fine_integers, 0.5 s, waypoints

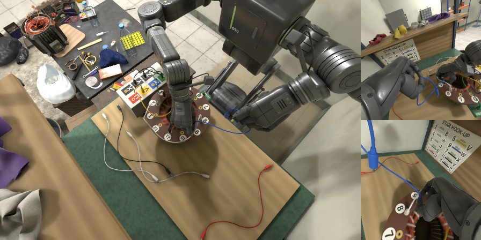R 507 145 180, -21 25 -95, 79 61 -1, 1, tips 18 34 107, 19 56 108, 6 45 63, -10 43 56, -22 41 51. L 449 247 379, 16 -38 -91, -98 0 -18, 0, tips 18 -40 107, 19 -51 108, 6 -45 63, -10 -43 56, -22 -41 51. Base. Camera 687 294 832, -23 -29 -93, -74 67 -2
50721,14492,18033,-12566,-25382,-1960,95,1806,3424,10718,1853,5577,10832,644,4461,6301,-987,4285,5629,-2167,4139,5108,44902,24750,37927,20426,-21070,5903,0,1766,-3963,10721,1944,-5135,10829,639,-4468,6281,-1002,-4314,5575,-2175,-4143,5088,0,0,0

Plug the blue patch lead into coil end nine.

50632,14375,16625,-12588,-25365,-1790,0,2162,6210,8618,2555,2952,8752,644,4463,6294,-998,4309,5619,-2099,4055,5172,45001,24802,37890,20423,-21056,5900,0,1962,-5751,9499,2245,-3513,9621,639,-4447,6294,-1015,-4343,5552,-2134,-4143,5089,2,-4,2
